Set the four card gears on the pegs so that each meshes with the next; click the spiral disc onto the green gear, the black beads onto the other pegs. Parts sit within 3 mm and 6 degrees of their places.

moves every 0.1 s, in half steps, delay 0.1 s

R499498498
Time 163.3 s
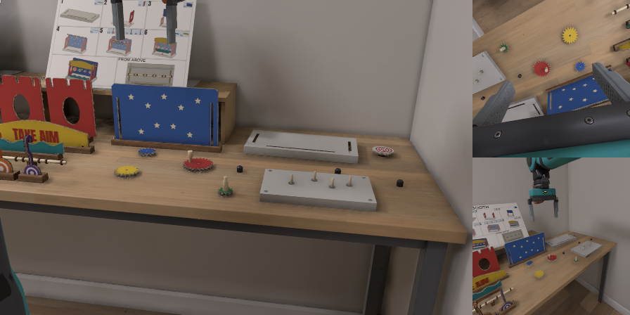C521 R453530493500600500406500535110

R497512507500494500500
R492534520498486501500
R490552531497474502500
R488558535496464501497
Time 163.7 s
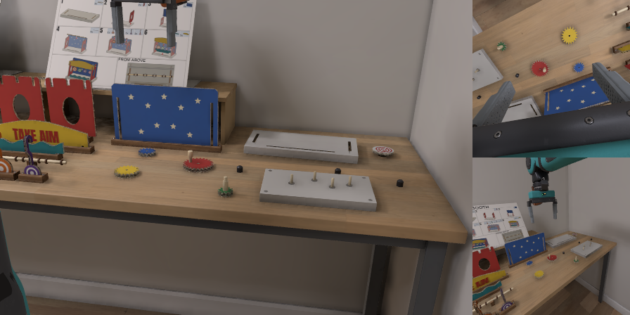C521 R452533495500600499405500530110

R490552531496456501500
R490544524496454501496
R492538520496452501500
R494536519494452502495
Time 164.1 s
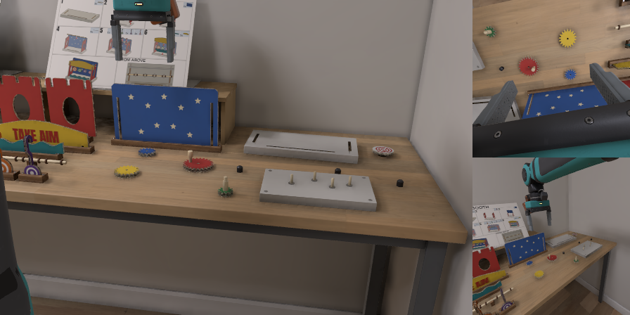C521 R450543501500600496400500503103

R495534518493452500500
R496530515494452499494
R496528515494452499500
R495528513494452499494
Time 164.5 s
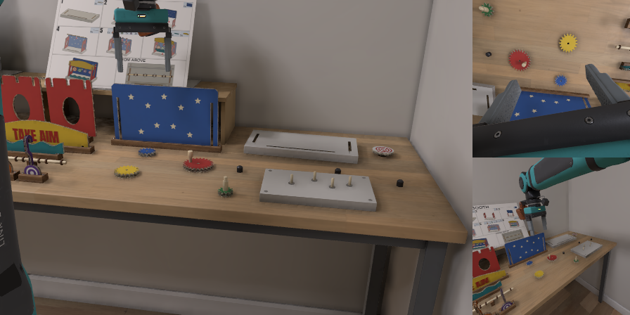C521 R449549504502600493403500474092

R496528515494452499500
R496528515496452498495
R497526514495452496500
R497526514495452496495
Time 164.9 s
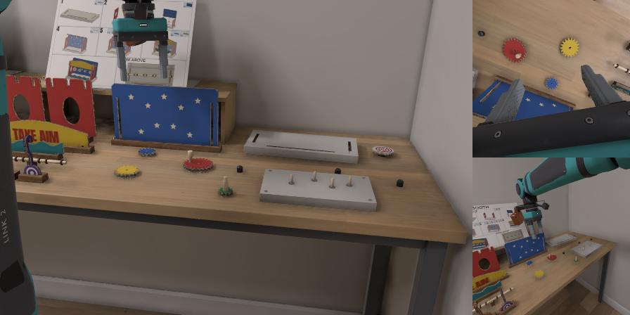C521 R448553506505599491413500451081

R497526514495452496500
R497526514495452496495
R497526514495452496500
R497526514497452495496
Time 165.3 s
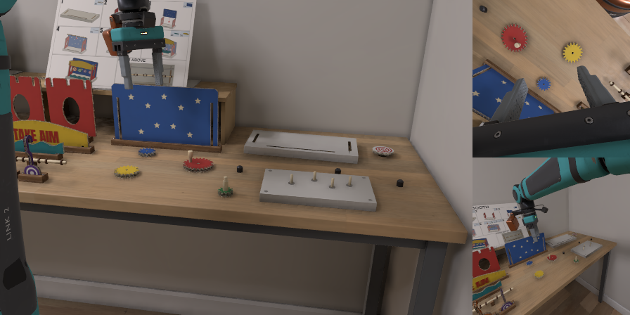C521 R448559509511599490433500426071

R497526514498452497500
R499526513498452497500
R497526514497450495500
R497526514498450494497
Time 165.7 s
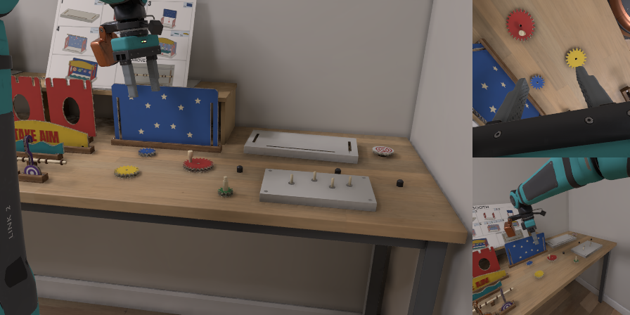C521 R448563512516598491453500412067

R497526517498452494500
R498526516498452494500
R498528516498452494500
R497528517501452494500
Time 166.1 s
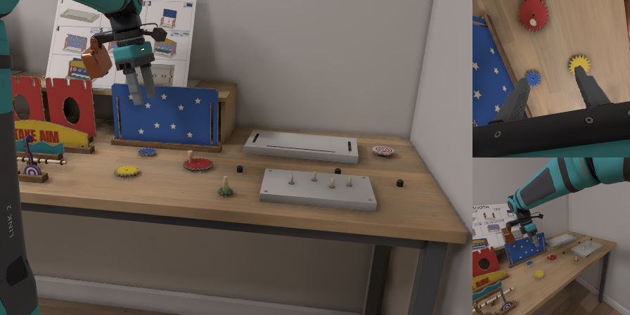C521 R447569515522597496484500401064

R497528517501452494500
R497530517501452494500
R496532519501452494500
R496532519501452494500
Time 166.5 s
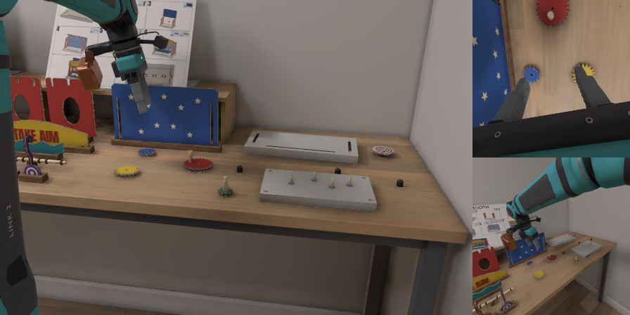C521 R446573518525597502508500400064

R496534519501452494500
R495534521503452493500
R494538523503452493500
R492542524504452495500
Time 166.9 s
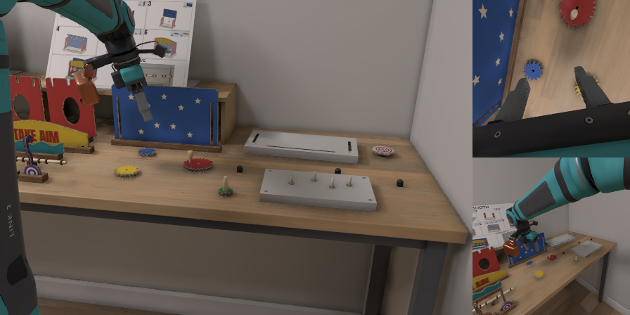C521 R445580522527596511539500408064

R494546526504450495500
R492552527504450495500
R490558531504454495500
R488570535505458497500
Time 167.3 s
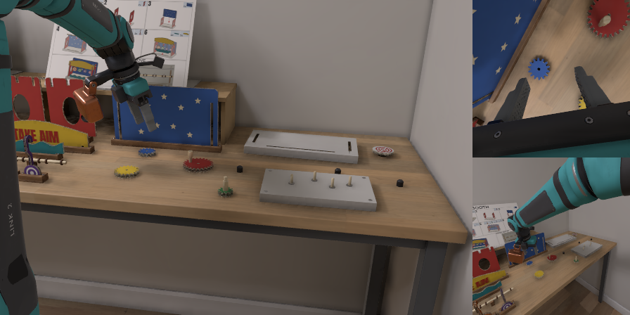C521 R444589527525595520564499423064

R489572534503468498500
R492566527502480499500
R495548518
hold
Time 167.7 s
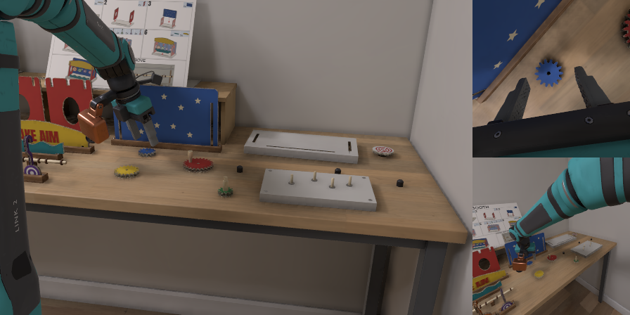C521 R442601532523594525574499433064

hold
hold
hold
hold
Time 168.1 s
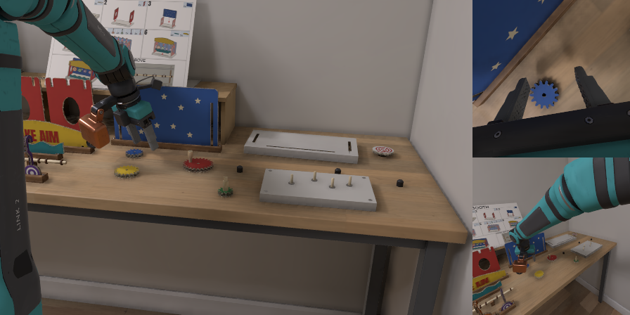C521 R442602533523594525574500433064

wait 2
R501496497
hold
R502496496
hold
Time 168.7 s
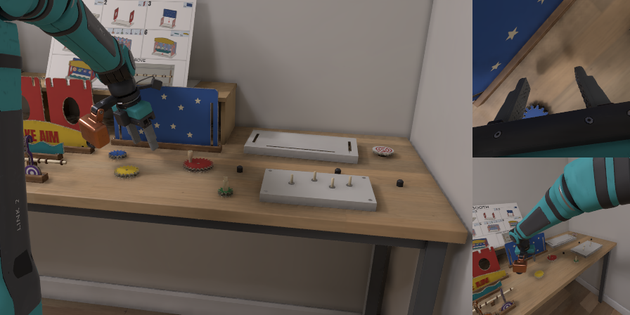C521 R442602533523594525574500433064

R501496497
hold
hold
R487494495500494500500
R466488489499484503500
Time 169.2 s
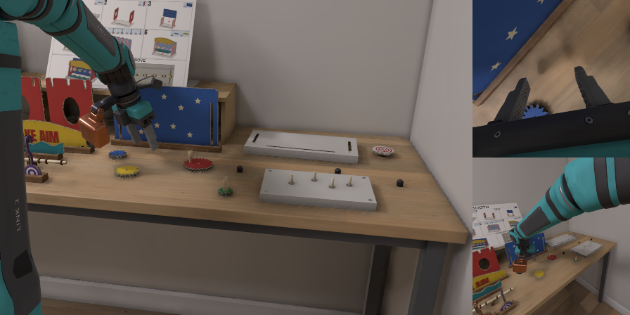C521 R442602533523594525575500433064

R450484483496472505500
R443486481495464506500
R443490481492460506500
R442496482492458506500
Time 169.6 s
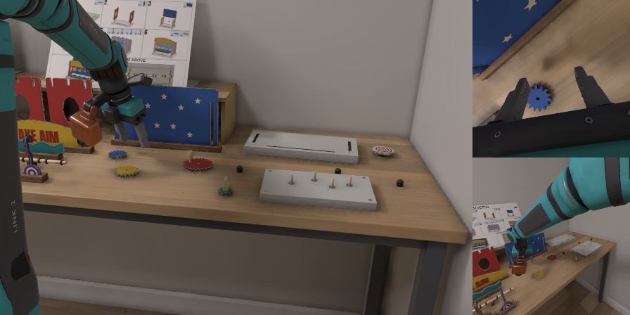C521 R433600530516595526585500448064

R445502484493464504500
R455512487495474503500
R469514490497486502500
R484510494
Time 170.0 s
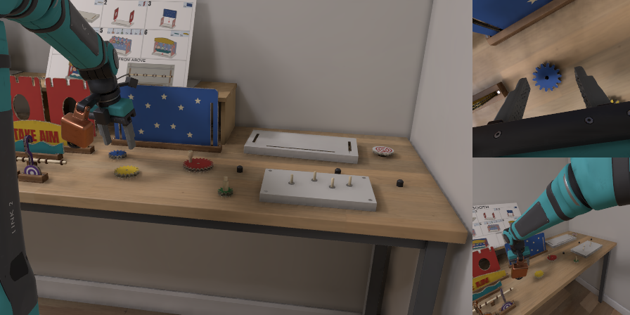C521 R425601528510596524593500464064

hold
hold
hold
R500504500500514500500
R498508501500530500500
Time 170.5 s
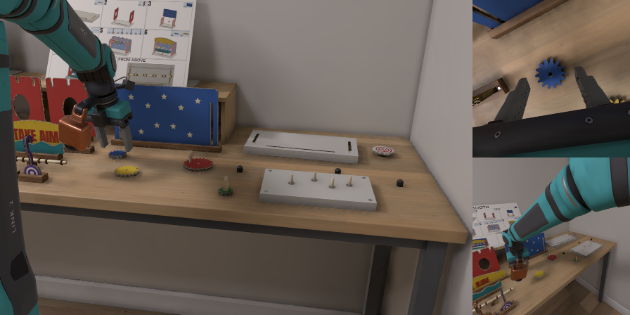C521 R424602527509597524593500464064

R498512504500542500500
R499512503500544500500
R501516502500536500500
R503520501500526500500
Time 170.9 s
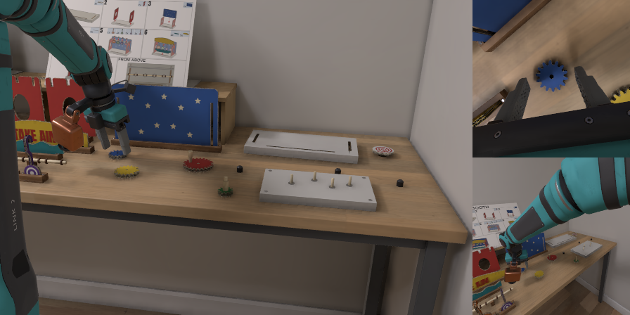C521 R424605528514597521583500444064

R503516501500514500500
R503510501
hold
hold
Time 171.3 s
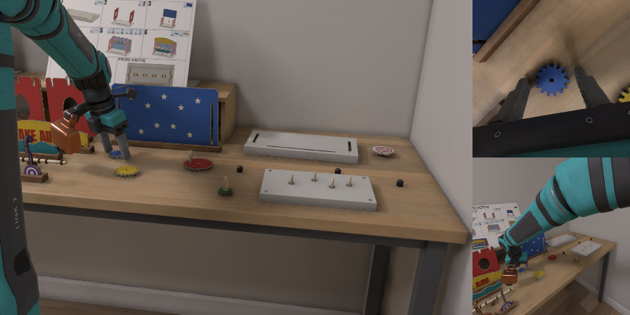C521 R424607529516597520578500437064

R501498497500500500474
hold
hold
hold
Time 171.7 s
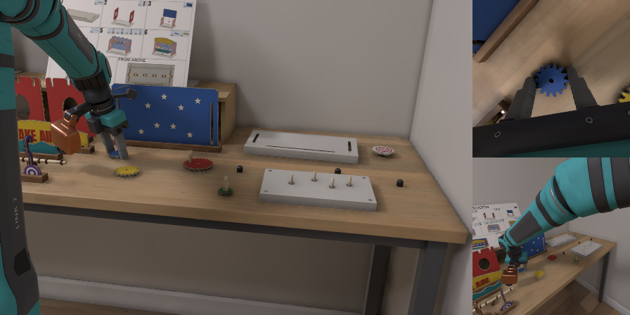C521 R424608529516597520578500437045

hold
R502498499500500500492
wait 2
R514480493
R531464486
R562452474500504500500
R590450465502508499500
R613452457502514499500
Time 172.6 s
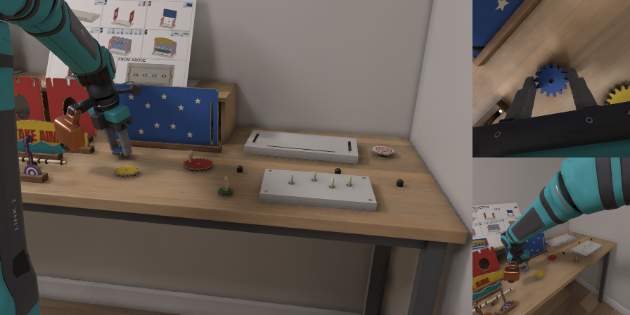C521 R430602526516597519577500436045

R626452453500520500500
R630450450500524500500
R633452451499528498500
R632454449499532498500
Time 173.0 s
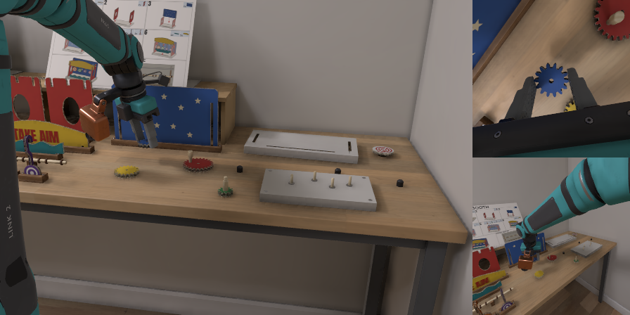C521 R451595519518597518570500428045

R632456449499536498500
R634460448499540498500
R634464448501542497500
R635466447501544497500
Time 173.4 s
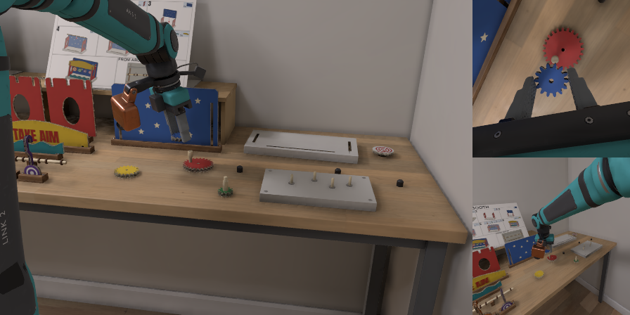C521 R473588511521597513554500416045

R637468448501542497500
R637470446499542498500
R635474447499540498500
R635476447499538498500
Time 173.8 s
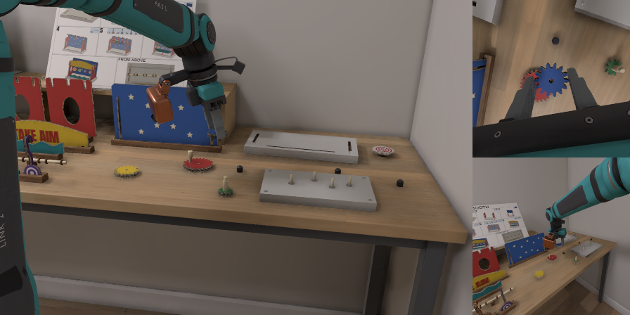C521 R496583503524597508532500405045

R637480448499534498500
R637482448499530498500
R632484449499526498500
R620486452499520498500
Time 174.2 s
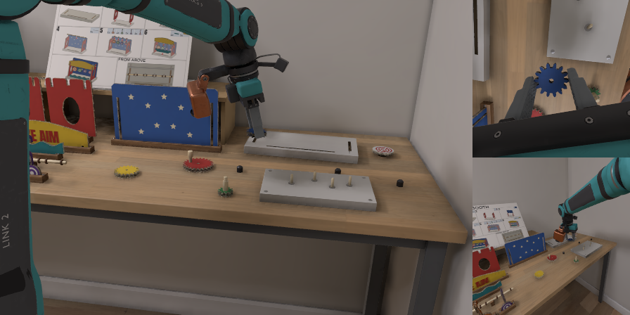C521 R519580495525597503513500401045

R607490459499514498500
R586494466
R564502473
R539504483
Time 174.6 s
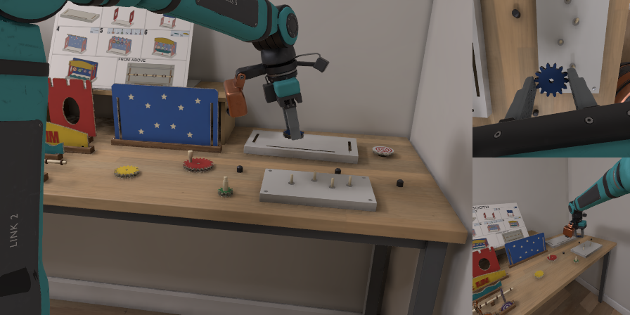C521 R536579488525597501505500400045

hold
hold
hold
hold
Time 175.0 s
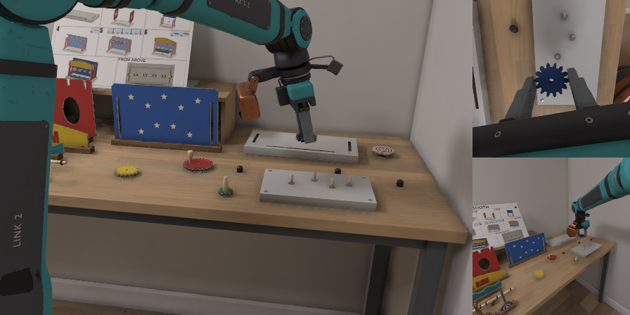C521 R540580487525597501505499400045

hold
hold
R496496501
hold
R496496501
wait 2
R497516502502498499500
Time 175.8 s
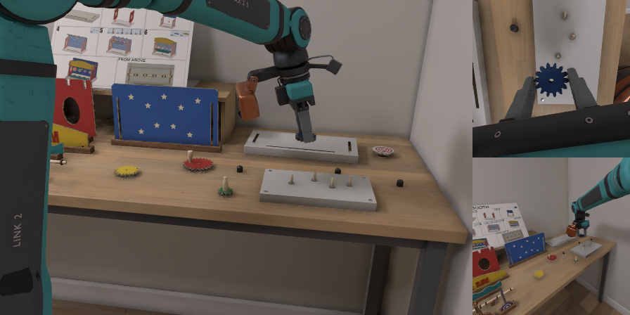C521 R540579487525597501505499400045

R496534505502496499500
R496554508500490500500
R497560507500488500500
R502556503500488500500
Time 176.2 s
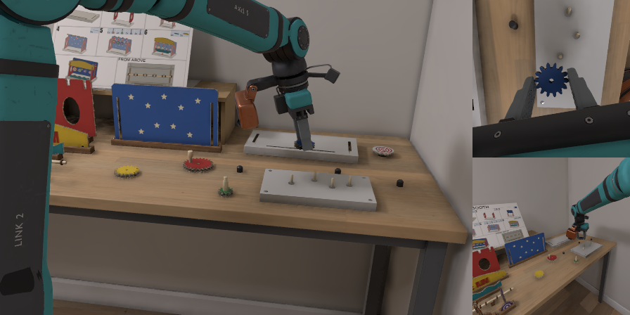C521 R540587489525597502510499400045

R504542499
R505526497
hold
hold
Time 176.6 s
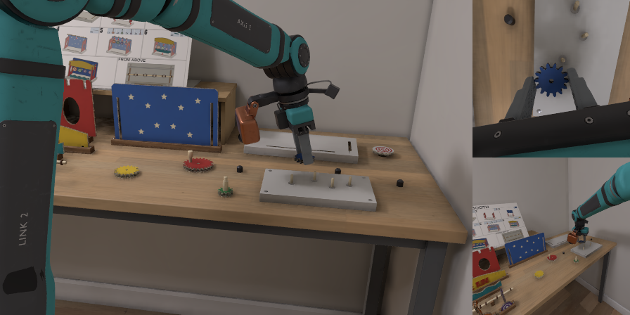C521 R541593489525597503513500401045

hold
hold
R511500488500502500500
R523502477500506500500
R529506471
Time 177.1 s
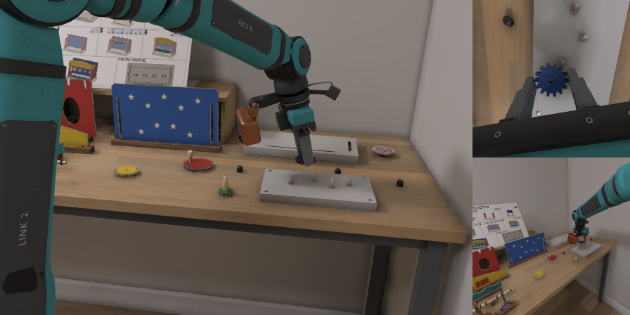C521 R542593487525597503512500401045

R525508476500506500500
R515510483
R506512491
R501514497
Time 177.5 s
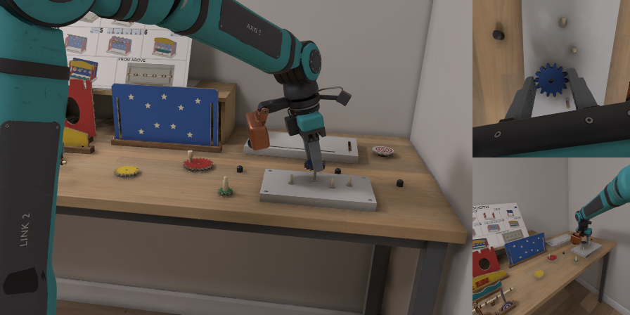C521 R546595484525597502509500400045

R499514498
R499516498
R497514499
R497516499
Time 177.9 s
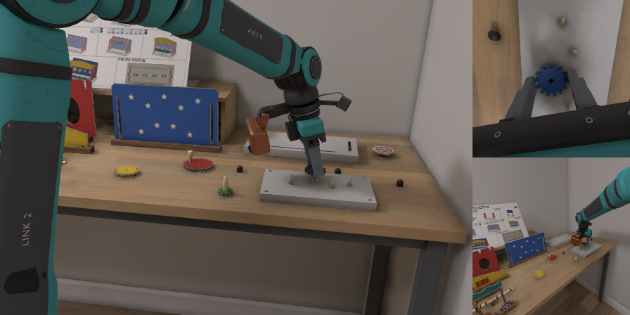C521 R546599484525597502509500400045

R497514499
R497516499
R497514499
R497510499
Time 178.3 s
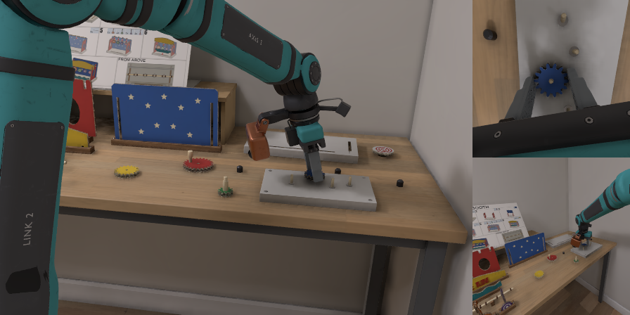C521 R546601484525597502509500400045

hold
hold
hold
R497498499500500500521
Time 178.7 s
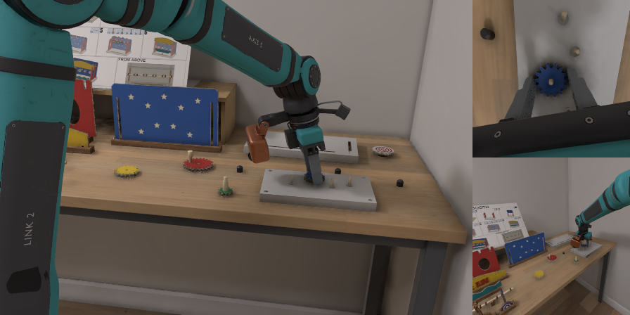C521 R546602484525597502509500400045

hold
hold
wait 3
R484476501500502500500
R467456508500504500500
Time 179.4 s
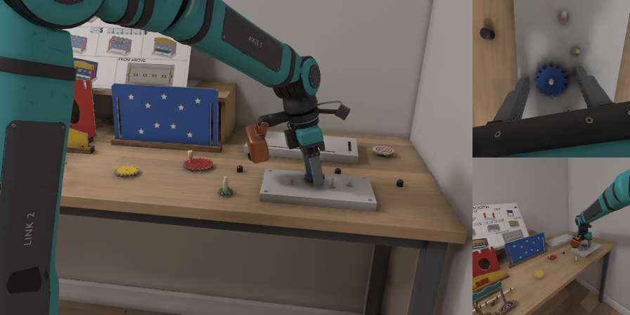C521 R546602484525597502509500400066

R439444517501514504500
R420448525501526509503
R417462527501536512500
R423476526500540514505
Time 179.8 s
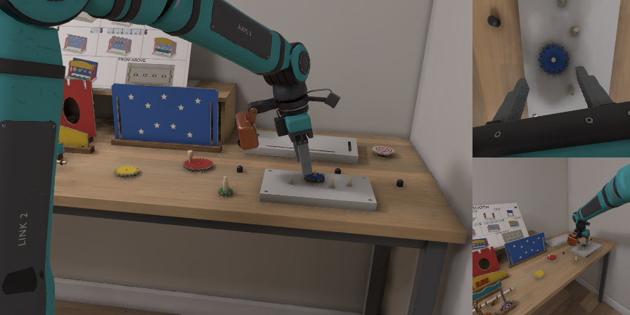C521 R538595486523597500502500400069

R433486522501544516500
R439490520503544515506
R445492518506544515500
R446492517506544515504
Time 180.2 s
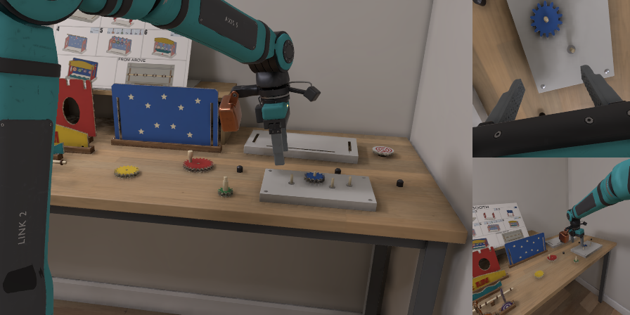C521 R525592491514599496474500403080

R451494517506544515500
R451494517507544514505
R452496518509544513500
R454496517509544513503
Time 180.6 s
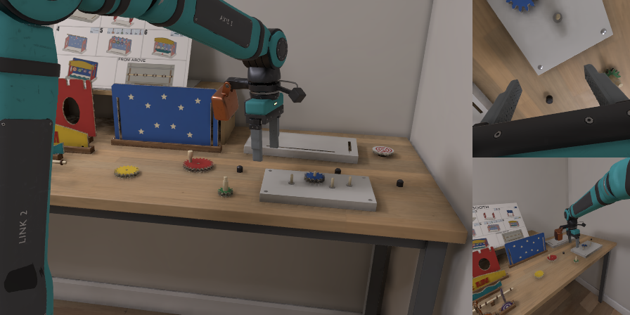C521 R518591493506600497453500412089

R454496517509544513500
R456496518511546512500
R456494518511546509500
R456494518511544509500
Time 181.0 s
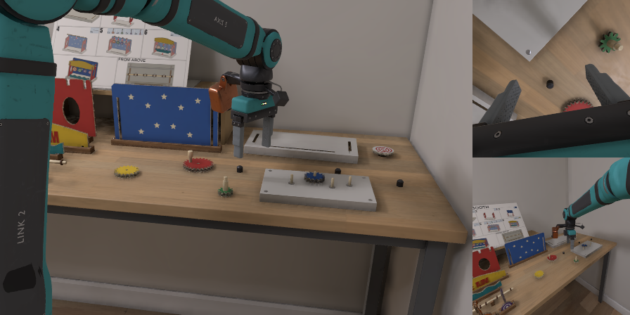C521 R509591497497600502429500429092

R455496519513544508500
R455498519513544508503
R454500521514544507500
R454500521514544507500
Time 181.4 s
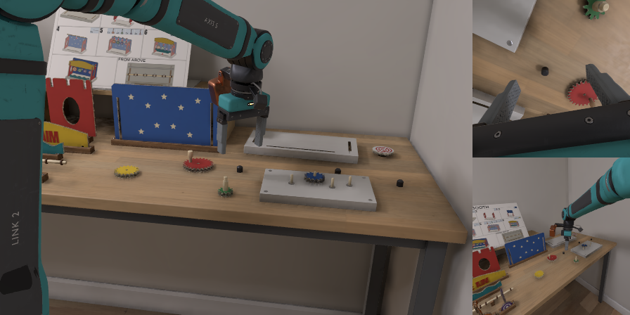C521 R502591500494599510413500450095

R451500521514544507500
R450500522515544504500
R445502525515544504500
R440504526517544503500
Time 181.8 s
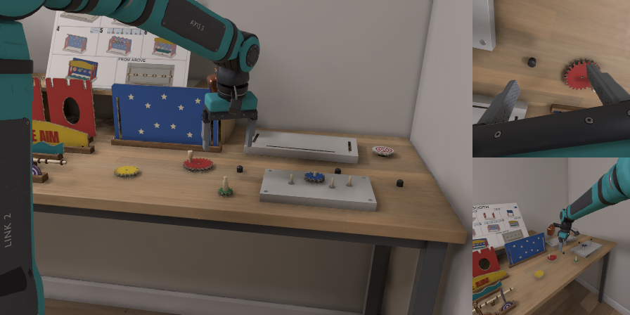C521 R495591503494598519404500471095

R433506529516540502500
R426510531513534501500
R435516529509524499500
R450522522506514501500
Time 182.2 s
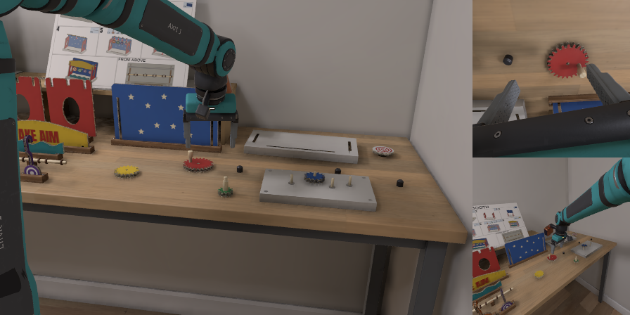C521 R483593509499596528400500497095

R470516513503506501500
hold
hold
hold
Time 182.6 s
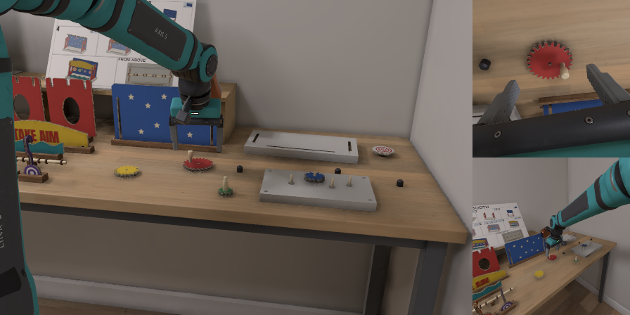C521 R478596511500595530400500501095

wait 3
R501498497
hold
hold
R501514502500510500500
R501530504500520500500
R500544507500530500500
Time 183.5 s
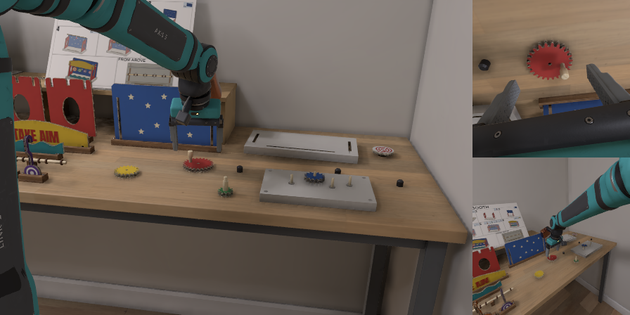C521 R478597511501595530400500504095

R501546509502532499500
R500540507502524499500
R502534506500514500500
R499524503
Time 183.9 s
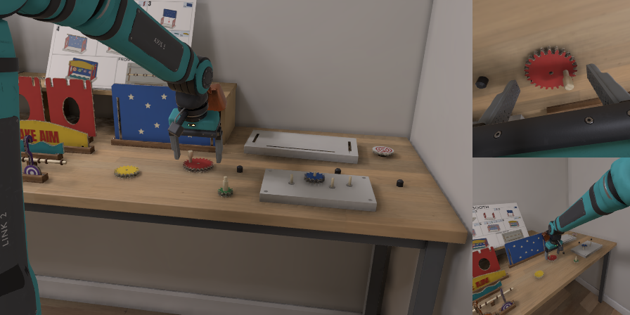C521 R478605513506595529402500520095

R501512502
hold
hold
R499498498502500499473
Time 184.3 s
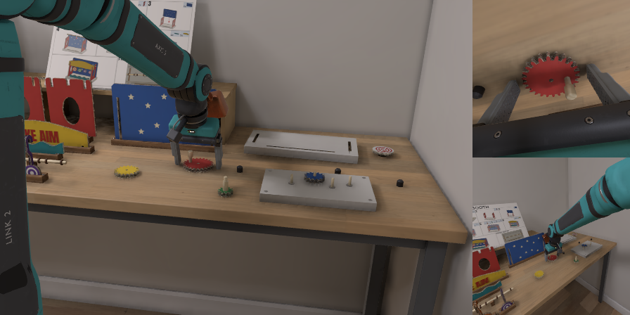C521 R478607513506596529402500521095

hold
hold
R499498498500500500500
hold
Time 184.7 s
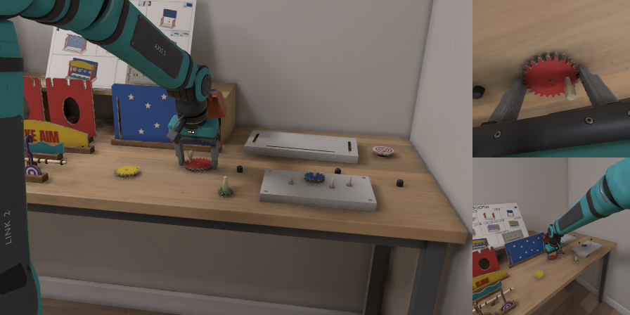C521 R478608513506595529402500521075

R500498500500500500492
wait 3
R510480493
R523462487500502500500
R546446476500512500500
R567444467500522500500
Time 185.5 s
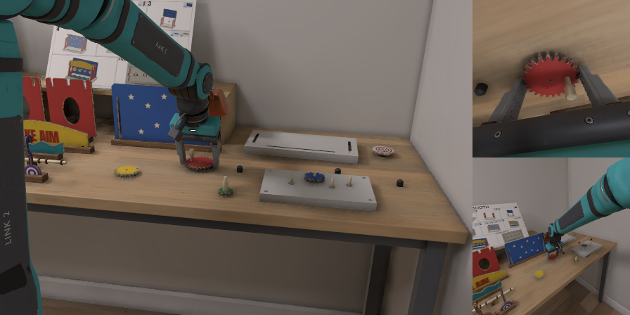C521 R480604513506595529402500522075

R578448462500532500500
R579454463499540498500
R571460466499544498500
R565466468499546498500
